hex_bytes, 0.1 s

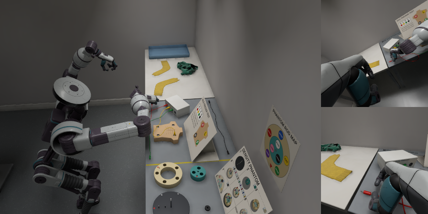R -125 1321 1886, 0 86 51, 100 -1 2, 9, tips 24 37 133, 26 79 135, 9 54 93. L -472 1022 1966, 0 100 0, -97 0 -24, 9, tips 24 -37 133, 26 -79 135, 8 -54 93. Base. Camera 1357, -2 59 81, 100 3 0

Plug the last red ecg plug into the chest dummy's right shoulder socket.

82880287D800800800EC0800800800800800800800800800800800800800800800ECF800800800800800800800800800800800800
